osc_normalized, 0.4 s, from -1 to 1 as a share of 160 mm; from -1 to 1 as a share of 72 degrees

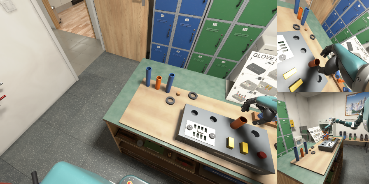R 527 -301 197, 1 -1 -100, 87 50 0, 43, tips 15 18 125, 24 76 126, 6 76 125, -10 40 66, -22 39 59. Base. Camera 122 25 664, 56 25 -79, 40 -92 0

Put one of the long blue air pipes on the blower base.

[0.068, 0.229, 0.004, 0.000, 0.000, 0.000, 0.11, 0.000, 0.000, 0.000, 0.000, 0.000, 0.000, 0.000, 0.000, 0.000, 0.000, 0.000, 0.000, 0.000, 0.000, 0.000, 0.000, 0.000, 0.000]
